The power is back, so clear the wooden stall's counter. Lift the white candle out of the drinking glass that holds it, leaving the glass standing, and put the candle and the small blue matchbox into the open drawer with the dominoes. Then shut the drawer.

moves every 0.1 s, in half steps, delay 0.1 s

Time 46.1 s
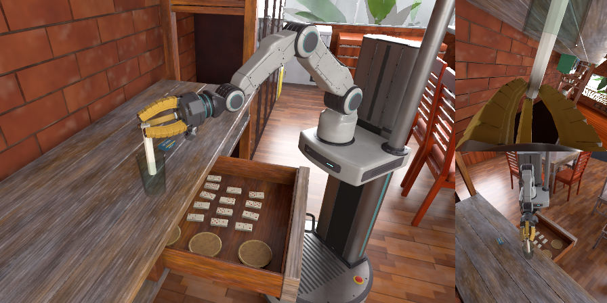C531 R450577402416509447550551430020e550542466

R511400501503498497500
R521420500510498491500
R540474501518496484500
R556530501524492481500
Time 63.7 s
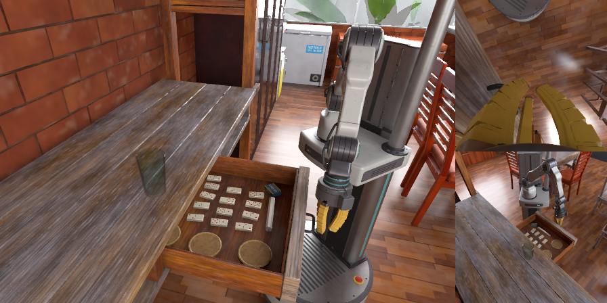C531 R570656397495599487596501472018e584541441

hold
hold
hold
R489500505
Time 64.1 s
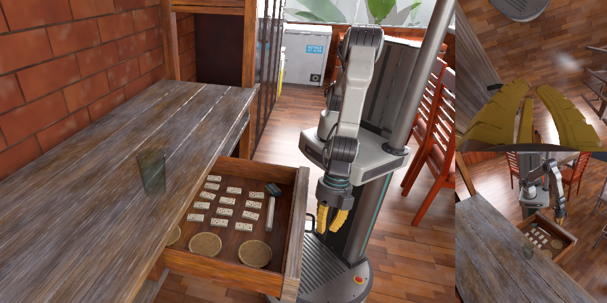C531 R570656398495599487596501472018e584541441

R479500508498500501500
R470500511
R458500512497500503500
R437500518497502503500
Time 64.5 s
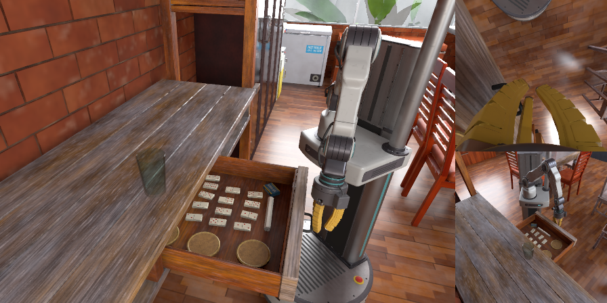C531 R566656399494599486596502472017e582541442

R421500523497502503500
R406500527497504505500
R396500530497504505500
R392500531498504507500
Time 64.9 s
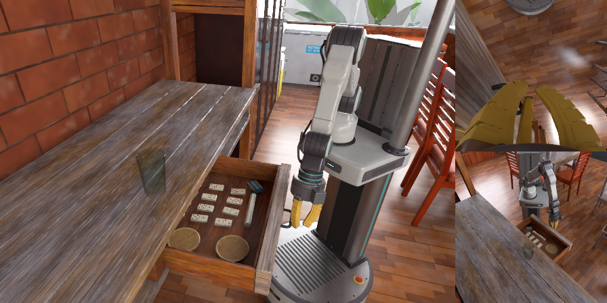C531 R550656403491598484596504471016e574541445

R390498531498504507500
R388498532498504507500
R388498532498504507500
R388498532498502509500
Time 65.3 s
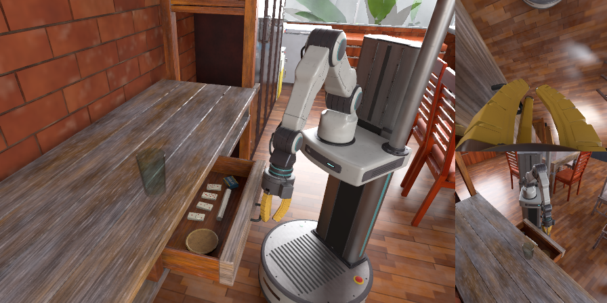C531 R529657409486598484595508470016e564543449

R388498532498500509500
R392498531498500509500
R399498527498500509500
R417496522498500507500
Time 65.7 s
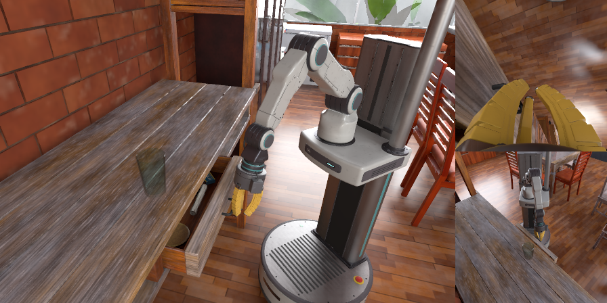C531 R509657415482597484595513471016e554548454

R434496517498502507500
R451496512
R463496509
R471496506
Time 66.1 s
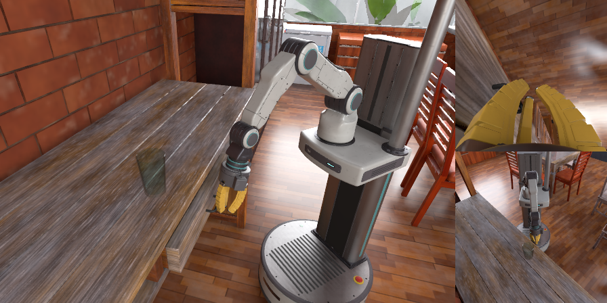C531 R498657418479597484595516472016e548551457

R476496505
R482496503499500502500
hold
hold
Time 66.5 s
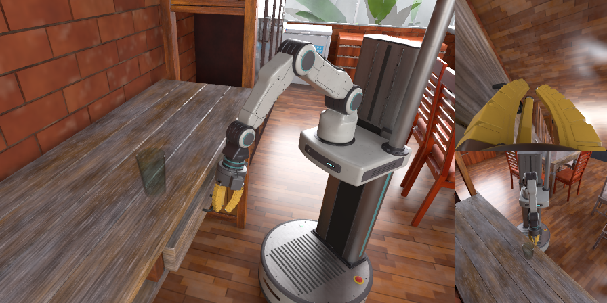C531 R496657419479596484595516472016e547552457

hold
R486496502
R484496502
R482496503
